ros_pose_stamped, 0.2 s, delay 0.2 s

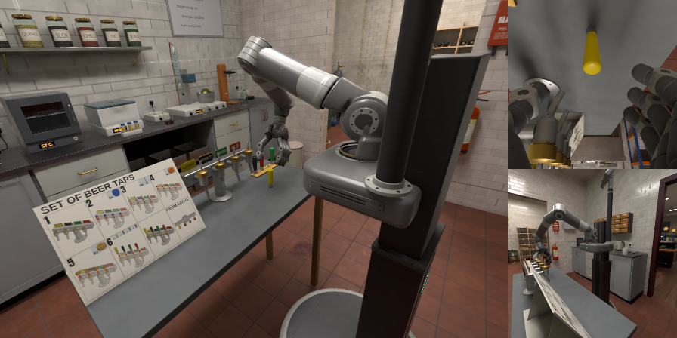R 528 -123 951, -8 47 -88, -99 -10 4, 98, tips 0 -67 176, 30 54 178, 0 54 178, -30 54 178. Base. Camera -190 668 1392, 66 -62 -42, -70 -71 -6
pose: {position: {x: 0.5275, y: -0.1234, z: 0.9510}, orientation: {x: -0.714, y: 0.655, z: 0.195, w: 0.152}}
gripper: {position: 0.0978}
thumb: {thumb_x: 0.0000, thumb_y: -0.0667, thumb_z: 0.1760}
index: {index_x: 0.0303, index_y: 0.0543, index_z: 0.1783}
middle: {middle_x: 0.0000, middle_y: 0.0544, middle_z: 0.1784}
ring: {ring_x: -0.0303, ring_y: 0.0540, ring_z: 0.1784}
base: {forward: 0.0000, left: 0.0000, turn_left: 0.000}

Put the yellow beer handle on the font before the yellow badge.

pose: {position: {x: 0.5275, y: -0.1208, z: 0.9520}, orientation: {x: -0.686, y: 0.719, z: 0.095, w: 0.065}}
gripper: {position: 0.0656}
thumb: {thumb_x: 0.0000, thumb_y: -0.0503, thumb_z: 0.1761}
index: {index_x: 0.0303, index_y: 0.0352, index_z: 0.1783}
middle: {middle_x: 0.0000, middle_y: 0.0358, middle_z: 0.1784}
ring: {ring_x: -0.0303, ring_y: 0.0354, ring_z: 0.1784}
base: {forward: -0.0001, left: 0.0000, turn_left: 0.000}
